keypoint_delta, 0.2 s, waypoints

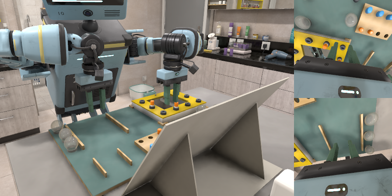R -172 302 688, 0 100 0, -80 0 -61, 32. L 92 309 764, 0 100 0, -80 0 -61, 32. Base. Camera 420, 0 37 93, 100 0 0

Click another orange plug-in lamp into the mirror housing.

R500499500501500500501501500 L478510451 B500500500
